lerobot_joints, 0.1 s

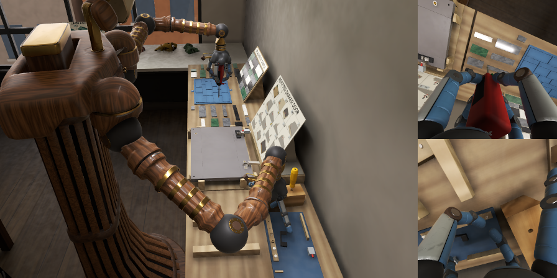R joints 53 65 -96 107 64 -92 41, 628 -222 57, 0 0 -100, 97 24 0, 17, tips 0 -19 163, 146 0 158, 0 18 163, -144 0 159. L joints 79 101 -99 89 101 -82 -25, 618 643 281, -2 0 -100, -83 56 2, 35, tips 0 29 176, 27 -2 176, -1 -25 176, -27 1 176. Torso joints 402. Base. Camera 181 -1121 1097, 17 80 -57, 98 -21 -1
{"right_j1.pos": 53.2, "right_j2.pos": 64.9, "right_j3.pos": -96.0, "right_j4.pos": 107.1, "right_j5.pos": 64.2, "right_j6.pos": -91.8, "right_j7.pos": 41.1, "right_grip.pos": 9, "right_thumb_x.pos": 0.0, "right_thumb_y.pos": -18.5, "right_thumb_z.pos": 163.0, "right_index_x.pos": 146.0, "right_index_y.pos": 0.0, "right_index_z.pos": 157.6, "right_middle_x.pos": -0.1, "right_middle_y.pos": 18.4, "right_middle_z.pos": 163.0, "right_ring_x.pos": -144.0, "right_ring_y.pos": -0.2, "right_ring_z.pos": 159.4, "left_j1.pos": 78.5, "left_j2.pos": 101.3, "left_j3.pos": -98.9, "left_j4.pos": 89.3, "left_j5.pos": 101.4, "left_j6.pos": -82.3, "left_j7.pos": -25.3, "left_grip.pos": 18, "left_thumb_x.pos": 0.0, "left_thumb_y.pos": 29.2, "left_thumb_z.pos": 176.0, "left_index_x.pos": 27.4, "left_index_y.pos": -2.3, "left_index_z.pos": 176.4, "left_middle_x.pos": -1.0, "left_middle_y.pos": -25.5, "left_middle_z.pos": 176.1, "left_ring_x.pos": -27.3, "left_ring_y.pos": 0.6, "left_ring_z.pos": 176.1, "t1.pos": 401.9, "forward.pos": 0.0, "left.pos": 0.0, "turn_left.pos": 0.0}

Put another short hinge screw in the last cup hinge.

{"right_j1.pos": 53.3, "right_j2.pos": 64.8, "right_j3.pos": -96.2, "right_j4.pos": 107.0, "right_j5.pos": 64.0, "right_j6.pos": -91.6, "right_j7.pos": 41.0, "right_grip.pos": 9, "right_thumb_x.pos": 0.0, "right_thumb_y.pos": -18.8, "right_thumb_z.pos": 162.5, "right_index_x.pos": 146.0, "right_index_y.pos": 0.0, "right_index_z.pos": 157.1, "right_middle_x.pos": -0.2, "right_middle_y.pos": 18.0, "right_middle_z.pos": 162.9, "right_ring_x.pos": -145.8, "right_ring_y.pos": -0.2, "right_ring_z.pos": 157.7, "left_j1.pos": 78.6, "left_j2.pos": 101.4, "left_j3.pos": -98.9, "left_j4.pos": 89.3, "left_j5.pos": 101.4, "left_j6.pos": -82.4, "left_j7.pos": -25.3, "left_grip.pos": 10, "left_thumb_x.pos": -1.0, "left_thumb_y.pos": 9.3, "left_thumb_z.pos": 165.0, "left_index_x.pos": -2.6, "left_index_y.pos": -6.0, "left_index_z.pos": 158.4, "left_middle_x.pos": -0.9, "left_middle_y.pos": 9.6, "left_middle_z.pos": 151.1, "left_ring_x.pos": 7.6, "left_ring_y.pos": -3.3, "left_ring_z.pos": 152.2, "t1.pos": 402.0, "forward.pos": 0.0, "left.pos": 0.1, "turn_left.pos": 0.0}
